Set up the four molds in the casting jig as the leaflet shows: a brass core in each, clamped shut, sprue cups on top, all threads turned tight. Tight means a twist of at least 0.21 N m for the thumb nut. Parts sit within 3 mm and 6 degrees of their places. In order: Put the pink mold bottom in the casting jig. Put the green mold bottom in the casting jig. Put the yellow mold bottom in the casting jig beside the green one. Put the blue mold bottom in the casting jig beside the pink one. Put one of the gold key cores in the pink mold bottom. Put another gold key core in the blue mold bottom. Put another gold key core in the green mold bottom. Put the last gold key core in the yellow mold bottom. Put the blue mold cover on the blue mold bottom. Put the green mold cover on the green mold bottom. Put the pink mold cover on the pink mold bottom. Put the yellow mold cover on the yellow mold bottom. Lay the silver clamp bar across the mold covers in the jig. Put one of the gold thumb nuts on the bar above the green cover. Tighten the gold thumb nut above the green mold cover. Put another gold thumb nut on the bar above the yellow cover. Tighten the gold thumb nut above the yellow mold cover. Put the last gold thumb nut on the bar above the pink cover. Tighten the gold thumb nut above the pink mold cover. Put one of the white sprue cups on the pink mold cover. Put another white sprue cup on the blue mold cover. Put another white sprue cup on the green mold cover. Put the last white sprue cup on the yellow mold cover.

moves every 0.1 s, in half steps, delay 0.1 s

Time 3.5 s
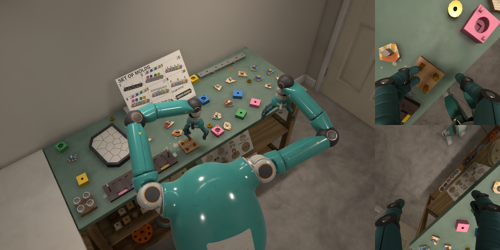C549 R594793511500600500402500520126t500425646i512574647m488574647e634767456 L489816503500600500598500479069t500544646i512457647m488457647e427737466

L487500488500426498500e495478487
L489500486500426498500
L487502486500426500500
L490506490500436500500
L495510493500450500500
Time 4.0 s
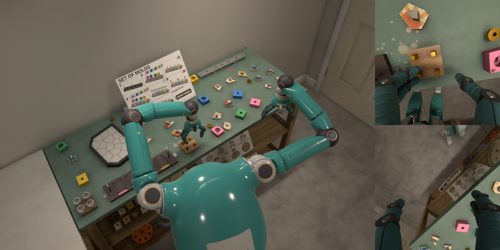C549 R594793511500600500402500520126t500425646i512574647m488574647e634767456 L486817499500600501589500545069t500544646i512457647m488457647e425732463

L497510496498472500500
hold
L500500500500500500500
hold
L498498502
L489496508
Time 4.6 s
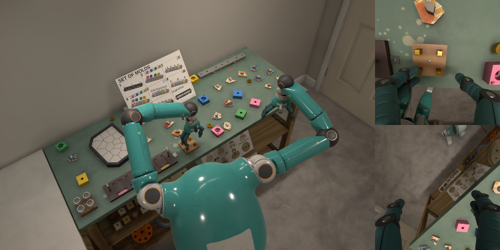C549 R594793511500600500402500519126t500425646i512574647m488574647e634767456 L485818499500600500583500556069t500544646i512457647m488457647e426732463

L479494518
L471500526
L467508529
L477506519
L493502505
